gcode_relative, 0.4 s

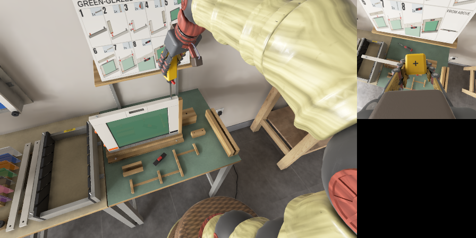R 578 18 489, 49 14 -86, 26 -97 -1, 41. Base. Head -19 52. Camera 46 167 871, 59 -20 -78, -32 -95 0

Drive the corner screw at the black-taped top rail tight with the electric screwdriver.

G91 G1 X-0.6 Y0.6 Z-6.3 A0.0 B0.0 C0.0 S31.8
